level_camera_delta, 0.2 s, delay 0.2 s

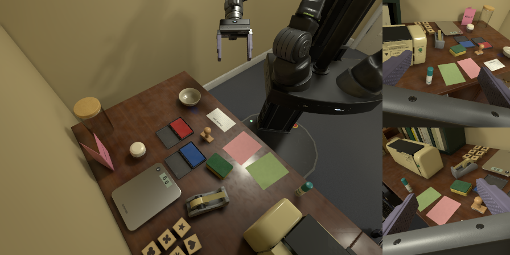R 153 466 639, -4 39 -92, -100 3 6, 98. L 593 451 288, -92 37 -10, -10 3 99, 110. Camera 774, -1 82 57, 100 2 0

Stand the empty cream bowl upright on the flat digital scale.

R452557542500532488442 L500500500
